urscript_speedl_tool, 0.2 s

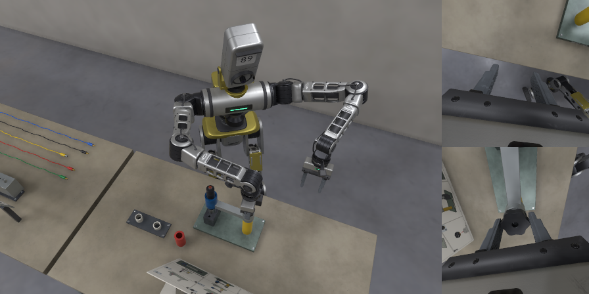R 85 1166 595, 0 100 -1, 26 0 97, 49. L 349 1195 715, -13 94 -32, -92 0 39, 62. Base. Camera 1367, -2 79 61, 100 2 0

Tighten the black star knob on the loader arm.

speedl(in_tool([0.001, -0.001, -0.003, -0.01, 0.00, 0.02]), a=5) # right
rq_move(167) # right
speedl(in_tool([0.000, 0.000, 0.000, 0.00, 0.00, 0.00]), a=5) # left
rq_move(112) # left
set_base([0.000, 0.000, 0.00])
